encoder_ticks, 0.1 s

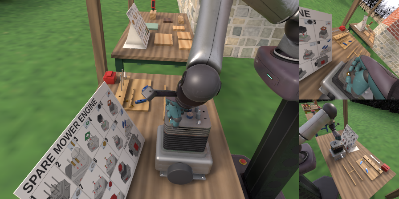R joints -9 64 51 87 109 -91 -20, 478 228 215, 0 0 -100, 20 -98 0, 6, tips 17 31 107, 18 62 108, 7 43 74, -10 40 65, -22 40 57. Torso joints 785. Base. Camera 527 687 628, 4 -81 -59, -100 -6 3
1944,2777,2628,3039,3288,1008,1815,6,17,31,107,18,62,108,7,43,74,-10,40,65,-22,40,57,785,0,0,2048

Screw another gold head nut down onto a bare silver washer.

1949,2759,2638,3040,3298,995,1805,7,17,31,107,18,62,108,7,43,74,-10,40,65,-22,40,59,785,0,0,2048
